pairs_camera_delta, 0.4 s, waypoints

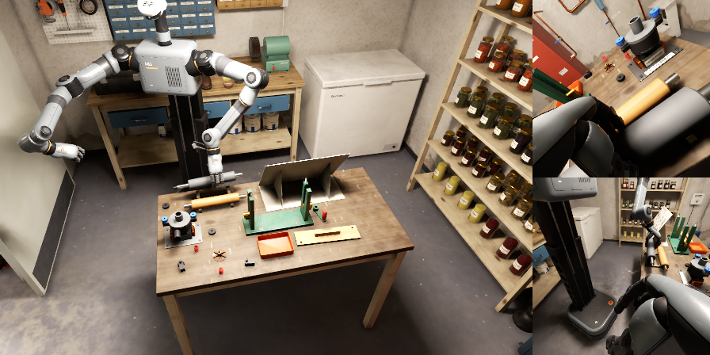R -883 -102 1622, -18 27 95, 98 5 17, 19, tips 17 22 123, 26 71 125, 6 44 75, -13 40 66. L -262 8 1768, -4 65 76, -25 -74 62, 43, tips 16 -15 124, 26 -74 125, 6 -75 125, -15 -75 120. Base. Camera 1288, 1 -75 -66

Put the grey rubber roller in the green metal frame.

R: position x=+0 y=+0 z=+0 grip=+1 thumb thumb_x=+0 thumb_y=+0 thumb_z=+0 index index_x=+0 index_y=+0 index_z=+0 middle middle_x=+0 middle_y=+0 middle_z=+0 ring ring_x=+0 ring_y=+0 ring_z=+0 | L: position x=+0 y=-18 z=-17 rotation rx=+0.0 ry=-0.2 rz=+0.2 grip=-15 thumb thumb_x=+5 thumb_y=-48 thumb_z=-18 index index_x=-2 index_y=+28 index_z=-9 middle middle_x=+0 middle_y=+18 middle_z=-6 ring ring_x=+1 ring_y=+7 ring_z=-1 | base forward=+0 left=+0 turn_left=+0.0
